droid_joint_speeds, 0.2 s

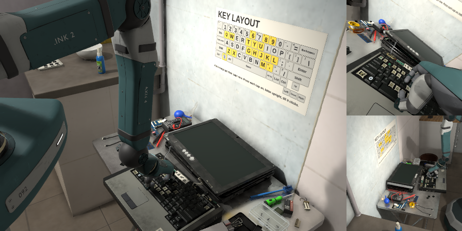R joints -52 73 115 -42 18, 304 355 35, -16 9 -98, 79 61 -7, 15, tips 17 26 107, 17 68 107, 6 44 74. Torso joints 753. Base. Camera 387 -313 695, -4 86 -51, 100 5 0

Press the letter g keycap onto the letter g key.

[-0.02, 0.09, -0.02, -0.07, 0.02, 0.85, 0.000, 0.000, 0.000, 0.000, 0.000, 0.000, 0.000, 0.000, 0.000, 0.000, 0.000, 0.000, 0.00]
